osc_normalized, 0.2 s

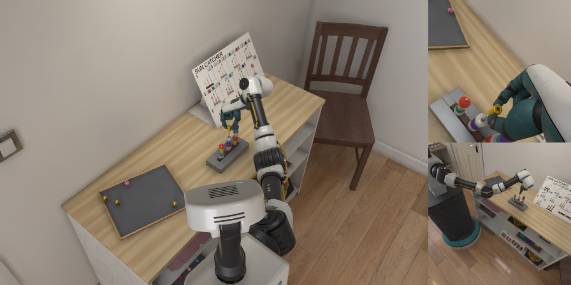R 522 -560 976, -7 13 -99, 88 47 0, 3, tips 15 34 124, 16 59 125, 7 45 62, -11 43 56, -22 42 51. Base. Camera -227 303 2063, 48 -50 -72, -72 -70 0

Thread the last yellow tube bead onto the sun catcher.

[-0.001, 0.002, -0.019, 0.000, 0.000, 0.000, 1.00, 0.000, 0.000, 0.000, 0.000, 0.000, 0.000, 0.000, 0.000, 0.000, 0.000, 0.000, 0.000, 0.000, 0.000, 0.000, 0.000, 0.000, 0.000]
